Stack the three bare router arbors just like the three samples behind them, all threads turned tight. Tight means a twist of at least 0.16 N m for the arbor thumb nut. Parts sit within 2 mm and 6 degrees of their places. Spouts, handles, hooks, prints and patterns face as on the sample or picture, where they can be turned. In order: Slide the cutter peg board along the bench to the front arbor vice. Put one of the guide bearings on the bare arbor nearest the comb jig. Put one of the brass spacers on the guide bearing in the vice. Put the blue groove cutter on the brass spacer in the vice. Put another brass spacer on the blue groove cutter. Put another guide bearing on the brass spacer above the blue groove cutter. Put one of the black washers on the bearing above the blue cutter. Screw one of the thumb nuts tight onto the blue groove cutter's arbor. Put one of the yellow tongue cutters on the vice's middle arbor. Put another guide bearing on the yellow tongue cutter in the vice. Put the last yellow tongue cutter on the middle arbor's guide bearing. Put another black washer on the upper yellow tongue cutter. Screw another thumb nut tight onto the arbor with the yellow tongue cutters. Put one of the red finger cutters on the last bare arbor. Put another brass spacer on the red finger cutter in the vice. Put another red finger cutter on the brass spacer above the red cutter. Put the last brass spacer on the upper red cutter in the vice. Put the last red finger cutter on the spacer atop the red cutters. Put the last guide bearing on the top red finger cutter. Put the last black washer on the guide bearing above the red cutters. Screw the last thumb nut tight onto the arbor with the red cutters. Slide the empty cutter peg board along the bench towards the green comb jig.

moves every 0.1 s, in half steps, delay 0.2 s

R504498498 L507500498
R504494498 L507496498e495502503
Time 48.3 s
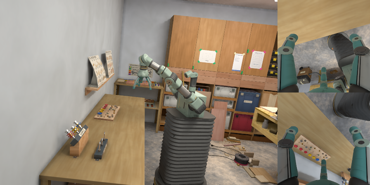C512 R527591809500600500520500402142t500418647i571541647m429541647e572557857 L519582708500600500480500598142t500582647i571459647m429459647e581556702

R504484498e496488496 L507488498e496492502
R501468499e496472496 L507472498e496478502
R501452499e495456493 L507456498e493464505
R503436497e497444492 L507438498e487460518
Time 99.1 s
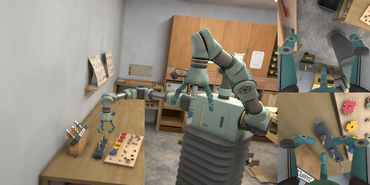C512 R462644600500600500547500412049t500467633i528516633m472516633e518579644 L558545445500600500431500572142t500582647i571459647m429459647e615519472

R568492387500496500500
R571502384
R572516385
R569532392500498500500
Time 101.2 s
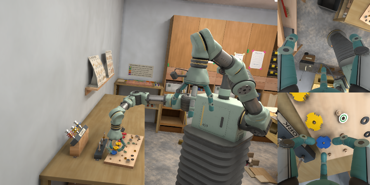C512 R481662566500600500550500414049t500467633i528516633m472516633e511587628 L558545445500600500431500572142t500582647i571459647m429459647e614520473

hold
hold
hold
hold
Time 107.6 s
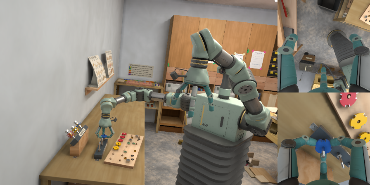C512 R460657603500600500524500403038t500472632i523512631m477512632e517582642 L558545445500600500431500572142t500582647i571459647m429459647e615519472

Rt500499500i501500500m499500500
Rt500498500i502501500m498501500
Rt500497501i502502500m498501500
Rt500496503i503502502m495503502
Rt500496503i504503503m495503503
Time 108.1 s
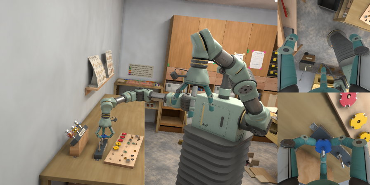C512 R460657603500600500524500403042t500470632i525513632m475513632e517582642 L558545445500600500431500572142t500582647i571459647m429459647e615519472

Rt500498501m497503502
Ri502502501
Rt500501500
R503490500
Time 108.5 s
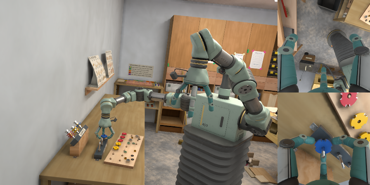C512 R460657603500600500524500403051t500466634i529516634m471516634e517582642 L558545445500600500431500572142t500582647i571459647m429459647e615519472

R503470500
R503448500
R504426501500502500500
R512420505500506500500
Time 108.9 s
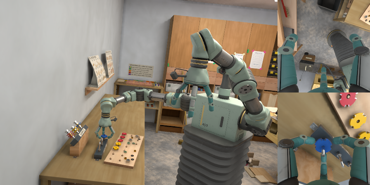C512 R460653603500600500524500403051t500467635i529517634m471517634e518582643 L558545445500600500431500572142t500582647i571459647m429459647e615519472

R531428517500512500500
R556446531500520500500
R584466547500528500500
R604482560500532500500
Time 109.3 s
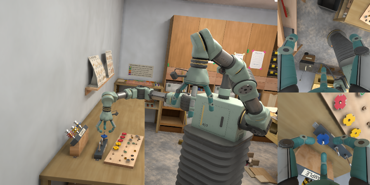C512 R465643605500600500517500402051t500467635i529517634m471517634e520579647 L558545445500600500431500572142t500582647i571459647m429459647e615519472

R618492569500536500500
R623498572500538500500e589492592
R623504572500538500500e594494586
R622512571499538499500e597496581
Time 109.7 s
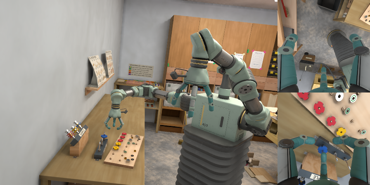C512 R482642616499600501498501400051t500467635i529517634m471517634e533577661 L558545445500600500431500572142t500582647i571459647m429459647e615519472

R620524569499538499500e599498575
R616536565499538499500e599502564
R606558559499536499500e588508551
R585572549499534499500e567514536
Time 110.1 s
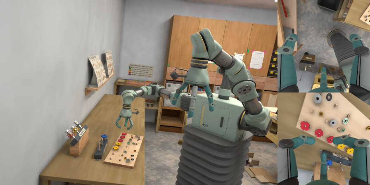C512 R498645625499600500480500402051t500467635i529517634m471517634e549576674 L558545445500600500431500572142t500582647i571459647m429459647e614520473

R559574533500528500500e539516519 Le497502500
R534562519500520500500
R517540507
hold
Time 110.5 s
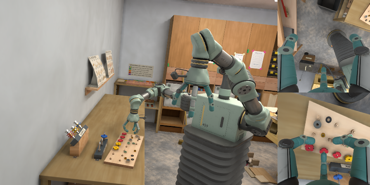C512 R509656631499600500465500406051t500467635i529517634m471517634e558578678 L558545445500600500431500572142t500582647i571459647m429459647e614520473

hold
hold
hold
R503502500t500506498i495497498m505497498
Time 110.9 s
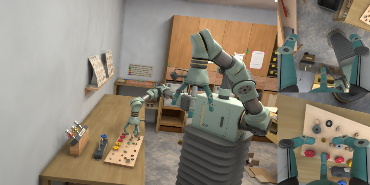C512 R510659631500600500463500407051t500467635i529517634m471517634e559579678 L558545445500600500431500572142t500582647i571459647m429459647e614520473

R501508501t500512498i489494498m510494498
R503516500
R503520500i490495499m505497499
R503524500t500505500i495497500m504497500
R503524500500500500500t500502499i500500499m501499499
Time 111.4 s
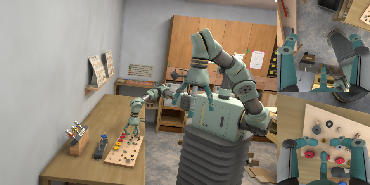C512 R510661632500600500463500407031t500477633i520512633m480512633e558579678 L558545445500600500431500572142t500582647i571459647m429459647e614520473

R503520500t500502499i500500499m502499499
R501516499t500498500i499499500m501500500
R503512500t500499500i497498500m502499500
R503508500t500501501i499499501m502499501
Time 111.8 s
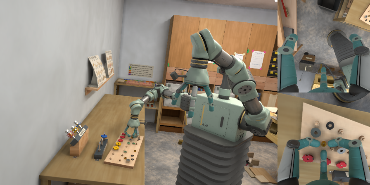C512 R510665632500600500463500407025t500481632i518510632m482510632e557580678 L558545445500600500431500572142t500582647i571459647m429459647e614520473

R503506500t500502499i499499499m502499499
Rt500502500i500500501m501500500
R503502500t500501499i498499499m502499499
Rt500499501i500500501m499500501
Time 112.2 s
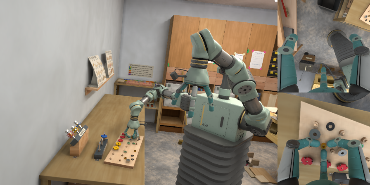C512 R510667631500600500463500407022t500481632i516509632m484509632e556580677 L558545445500600500431500572142t500582647i571459647m429459647e614520473

Rt500500501m500500501
R501498501i501501501
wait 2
Rt500504501i497499501m503498501
Ri496498500m504498500
Rt500505500m504497500
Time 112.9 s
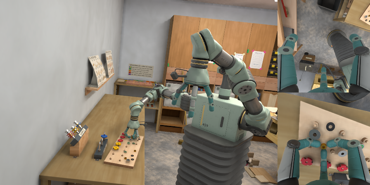C512 R510667631500600500463500407020t500482632i515509632m485509632e556580677 L558545445500600500431500572142t500582647i571459647m429459647e614520473

Rt500504500i496497500m504497500
Rt500502500i500500501m500499500
Rt500503497i495497496m505497496
Rt500507494i489494491m511494491
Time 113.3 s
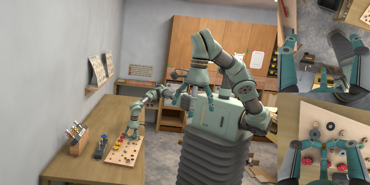C512 R509667631500600500463500407012t500487633i512507633m488507633e556580677 L558545445500600500431500572142t500582647i571459647m429459647e614520473

Rt500510492i485491487m515491487
R503496500i486492489m514492489
R503488500t500509494
R503476500
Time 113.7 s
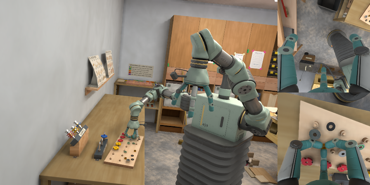C512 R509667632500600500463500407010t500488631i511506631m489507631e556580677 L558545445500600500431500572142t500582647i571459647m429459647e614520473

R503450500500494500500
R500426497500486500500e509488505
R485404490500474500500e499482499
R470396479500464500500e480480490
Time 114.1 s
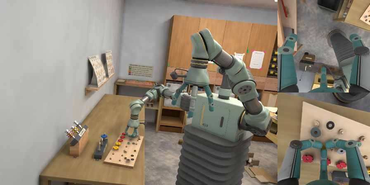C512 R509660631500600500466500406010t500488631i511506631m489507631e557579678 L558545445500600500431500572142t500582647i571459647m429459647e614520473

R447402466500456500500e453482474
R428418455500454500500
R410438444500452500500
R403456438500452500500
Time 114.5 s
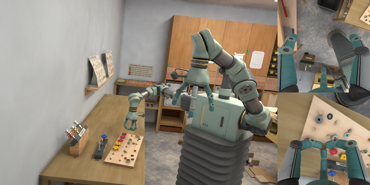C512 R501646627500600500488500401010t500488631i511506631m489507631e553576676 L558545445500600500431500572142t500582647i571459647m429459647e615519472

R397472435500452500500
R395482434500452500500
R395488434500452500500
R395492434501452501500
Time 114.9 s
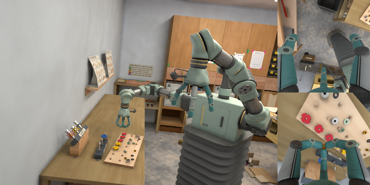C512 R484641617500600500514500401010t500488631i511506631m489507631e538576666 L558545445500600500431500572142t500582647i571459647m429459647e615519472

R395496434500452503500
R398500437500454503500
R413504447500462503500
R437506460500472500500
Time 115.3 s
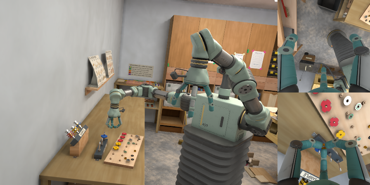C512 R469641608500600500536500407010t500488631i511506631m489507631e525578653 L558545445500600500431500572142t500582647i571459647m429459647e615519472

R463504475
hold
hold
R501496499500498503500i485493489
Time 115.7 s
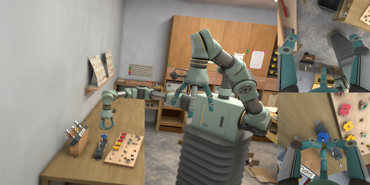C512 R460642603501600500547500412010t500488631i511506631m489507631e519580644 L558545445500600500431500572142t500582647i571459647m429459647e615519472

hold
R503498500
hold
hold
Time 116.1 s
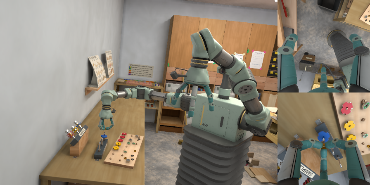C512 R460642603500600500548500412010t500488631i511506631m489507631e518580644 L558545445500600500431500572142t500582647i571459647m429459647e615519472

R504500501
R504504501
R504510501
R504512501
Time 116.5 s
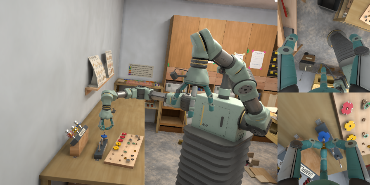C512 R460643603500600500547500412010t500488631i511506631m489507631e519580644 L558545445500600500431500572142t500582647i571459647m429459647e615519472

R501512501
R504512501
R504512501
R504512501
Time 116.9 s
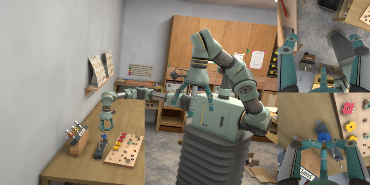C512 R460645603500600500548500412010t500488631i511506631m489507631e519580644 L558545445500600500431500572142t500582647i571459647m429459647e615519472

R503512500
R503512500
R503512500
R503512500
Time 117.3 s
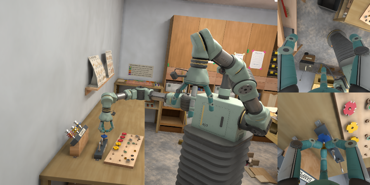C512 R460648603500600500547500412010t500488631i511506631m489507631e518581644 L558545445500600500431500572142t500582647i571459647m429459647e615519472

R503510500
R503510500
R503512500
R504512501
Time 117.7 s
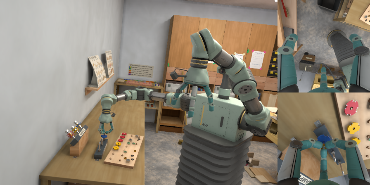C512 R460650603500600500548500412010t500488631i511506631m489507631e518581644 L558545445500600500431500572142t500582647i571459647m429459647e615519472

R504512501
R504512501
R503512500
R503510500
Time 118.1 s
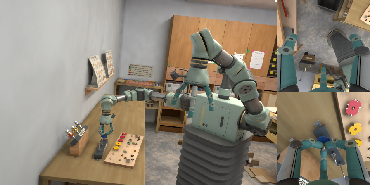C512 R460653603500600500548500412010t500488631i511506631m489507631e518582644 L558545445500600500431500572142t500582647i571459647m429459647e615519472

R503506500
hold
Ri485494489m515492489
hold
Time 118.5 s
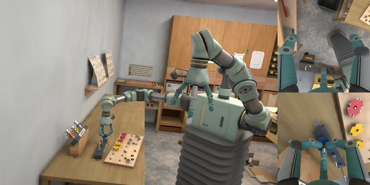C512 R460654603500600500547500412010t500488631i511506631m489507631e518583643 L558545445500600500431500572142t500582647i571459647m429459647e615519472

hold
Rt500505497i492497495m508496495
Rt500499500i499500500m501500500
Rt500498500i501501500m499501500
Rt500497500i503501500m497501500
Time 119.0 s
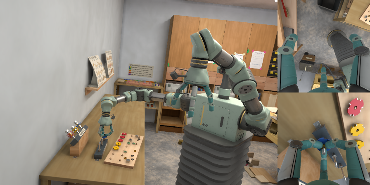C512 R460654603500600500548500412010t500487631i511506631m489507632e518583643 L558545445500600500431500572142t500582647i571459647m429459647e615519472

Rt500496500i503502500m497502500
Rt500495500i505503500m495503500
Rt500495501
R504498501
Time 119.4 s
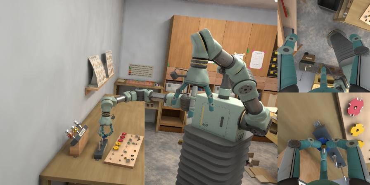C512 R460654603500600500548500412020t500482632i515509632m485509632e518583643 L558545445500600500431500572142t500582647i571459647m429459647e615519472

Ri502501501m498501501
hold
R503486500t500499501i501501501
R503464500t500499501
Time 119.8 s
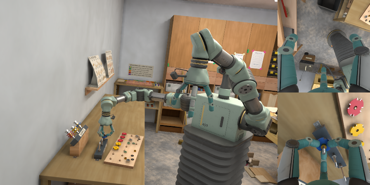C512 R460654603500600500548500412024t500480632i517510632m483510632e518583643 L558545445500600500431500572142t500582647i571459647m429459647e615519472

R506442500
R513430501500496500500
R536434502500488500500
R570450506500480500500
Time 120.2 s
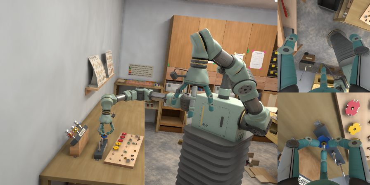C512 R461648604500600500548500412026t500479633i518510632m482510632e519581644 L558545445500600500431500572142t500582647i571459647m429459647e615519472

R603468511500472500500
R628482512500468500500
R641494513500464500500
R648500514500462497500e562486571
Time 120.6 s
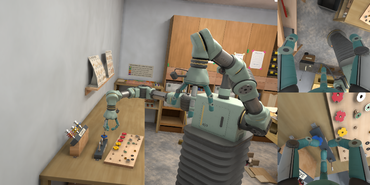C512 R473642605499600500559501419026t500479633i518510632m482510632e525578653 L558545445500600500431500572142t500582647i571459647m429459647e615519472

R648510514500462497500e561490564
R647522512500462497500e560494559
R637542512499462499500e552496546
R620564510499462499500e540498533
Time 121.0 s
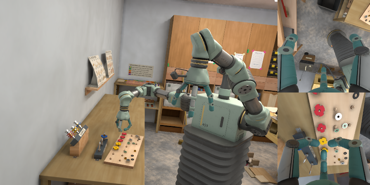C512 R498644607499600500575501434026t500479633i518510632m482510632e536576664 L558545445500600500431500572142t500582647i571459647m429459647e614520473

R593576507499468499500e522500517
R561578506499476499500e504504504
R534560504500484500500
R516536500
